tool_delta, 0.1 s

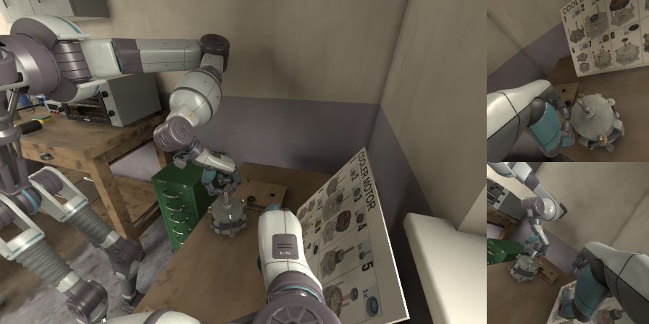R 46 365 295, 7 82 56, 10 -57 82, 19, tips 24 31 133, 25 86 135, 8 54 93. L -83 455 576, 0 100 0, -95 0 -32, 0, tips 24 -45 134, 28 -69 135, 9 -54 83. Base. Camera 535, -2 51 86, 100 4 0

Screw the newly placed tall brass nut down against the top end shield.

R500500500500500500500t500499500i500500500m500501500 L499498500500501557500t501493497i501506497m500500496 B500500500
